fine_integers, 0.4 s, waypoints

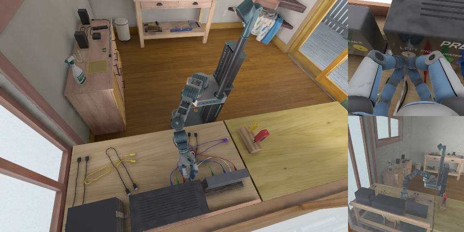R 377 766 88, -12 74 -67, 77 -35 -53, 14, tips 0 -15 155, 12 0 154, 0 18 157, -19 0 157. Base. Camera 592 971 1083, -18 -54 -82, -97 22 7
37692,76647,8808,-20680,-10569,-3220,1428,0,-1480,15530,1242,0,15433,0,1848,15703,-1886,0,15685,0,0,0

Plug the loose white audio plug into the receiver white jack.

37703,77208,8860,-20672,-10577,-3224,0,0,-1469,15527,1267,0,15407,0,1220,15470,-1244,0,15421,0,0,0
